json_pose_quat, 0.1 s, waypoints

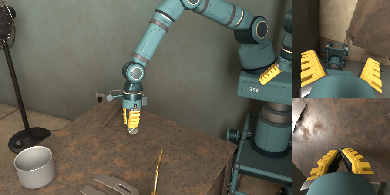R 562 -518 73, 31 5 -95, -64 -73 -25, 0. L 517 -27 303, 0 0 -100, 0 -100 0, 87. Camera 1405 -89 750, -79 -34 -51, -39 92 -2
{"right": {"position": [0.562, -0.518, 0.073], "rotation": [0.081, -0.919, 0.360, -0.135], "gripper": 0.000}, "left": {"position": [0.517, -0.027, 0.303], "rotation": [0.000, 1.000, 0.000, 0.000], "gripper": 0.087}}

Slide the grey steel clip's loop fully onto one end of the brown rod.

{"right": {"position": [0.561, -0.537, 0.074], "rotation": [0.038, -0.941, 0.293, -0.168]}}
